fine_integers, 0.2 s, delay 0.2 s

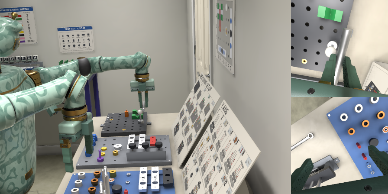R 448 -239 167, -1 0 -100, 17 99 0, 110. L 522 493 97, 0 0 -100, 99 11 0, 15. Base. Camera 785 -1147 599, -15 95 -27, 99 14 -6
44751,-23875,16701,-2709,-31240,-40,11000,52209,49333,9731,20945,23383,-7,1530,0,0,0

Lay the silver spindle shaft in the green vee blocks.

44738,-23903,16708,-2710,-31245,-30,11000,48184,58052,10457,20947,23420,24,0,4,2,1
